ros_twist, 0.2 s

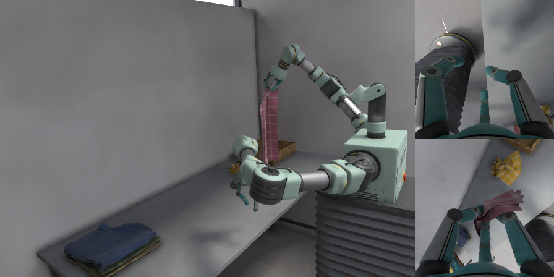R 604 -247 1331, 59 -1 -81, -81 1 -59, 0, tips 0 -9 146, 3 5 147, -7 5 143. L 403 324 950, 3 -10 -99, 91 42 -1, 63, tips 0 10 147, 43 -25 147, -50 -29 146. Base. Camera -190 1268 1492, 62 -75 -24, -78 -62 -8

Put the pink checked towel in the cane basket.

right_twist: {linear: {x: 0.002, y: -0.003, z: -0.001}, angular: {x: 0.00, y: 0.00, z: 0.00}}
right_gripper: {position: 0.044}
right_thumb: {thumb_x: 0.000, thumb_y: 0.000, thumb_z: 0.000}
right_index: {index_x: 0.000, index_y: 0.000, index_z: 0.000}
right_middle: {middle_x: 0.000, middle_y: 0.000, middle_z: 0.000}
left_twist: {linear: {x: 0.000, y: 0.000, z: 0.000}, angular: {x: 0.00, y: 0.00, z: 0.00}}
left_gripper: {position: 0.062}
left_thumb: {thumb_x: 0.000, thumb_y: 0.000, thumb_z: 0.000}
left_index: {index_x: 0.000, index_y: 0.000, index_z: 0.000}
left_middle: {middle_x: 0.000, middle_y: 0.000, middle_z: 0.000}
cmd_vel: {linear: {x: 0.129, y: -0.274}, angular: {z: -0.01}}
